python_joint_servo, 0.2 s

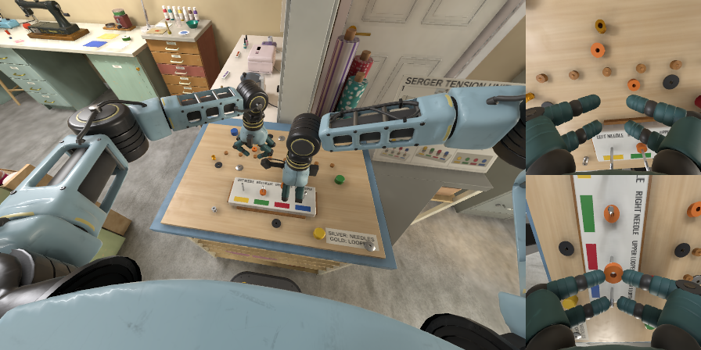R joints 108 20 -117 108 101 -66 82, 400 -34 88, 1 0 -100, 100 1 1, 17, tips 19 -16 109, 19 17 109, -19 12 106, -19 -12 106. L joints 83 26 -91 79 -95 85 -42, 531 101 75, 0 0 -100, -11 -99 0, 27, tips 19 22 109, 19 -22 109, -19 -22 109, -19 22 109. Torso joints 719. Base. Head 9 56. Camera 125 12 557, 55 8 -83, 15 -99 0
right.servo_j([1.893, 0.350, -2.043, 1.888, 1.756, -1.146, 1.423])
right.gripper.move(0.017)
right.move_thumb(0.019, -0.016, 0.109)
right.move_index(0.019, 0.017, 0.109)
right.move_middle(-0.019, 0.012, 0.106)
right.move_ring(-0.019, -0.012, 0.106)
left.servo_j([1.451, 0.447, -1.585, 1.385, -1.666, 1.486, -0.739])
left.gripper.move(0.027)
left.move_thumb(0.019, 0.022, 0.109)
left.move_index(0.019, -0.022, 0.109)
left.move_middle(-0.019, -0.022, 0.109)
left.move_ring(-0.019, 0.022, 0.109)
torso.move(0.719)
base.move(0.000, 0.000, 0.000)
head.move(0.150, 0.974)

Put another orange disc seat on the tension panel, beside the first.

right.servo_j([1.895, 0.345, -2.049, 1.893, 1.758, -1.134, 1.438])
right.gripper.move(0.002)
right.move_thumb(0.019, -0.013, 0.107)
right.move_index(0.019, 0.013, 0.107)
right.move_middle(-0.019, 0.013, 0.107)
right.move_ring(-0.019, -0.013, 0.107)
left.servo_j([1.436, 0.397, -1.596, 1.197, -1.665, 1.447, -1.244])
left.move_middle(-0.019, -0.021, 0.108)
